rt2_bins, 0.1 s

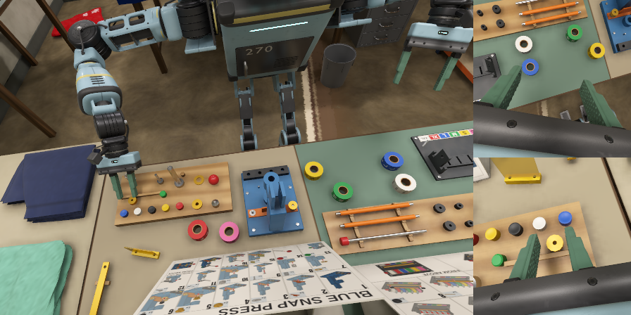R 525 -520 68, 70 -1 -71, -1 -100 0, 34. L 448 280 279, 47 -25 -85, -46 -89 0, 78. Base. Camera 876 -165 734, -54 -2 -84, 11 99 -9

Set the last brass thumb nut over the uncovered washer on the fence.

0 128 128 128 128 128 128 176 128 128 128 128 128 128 74 128 128 128
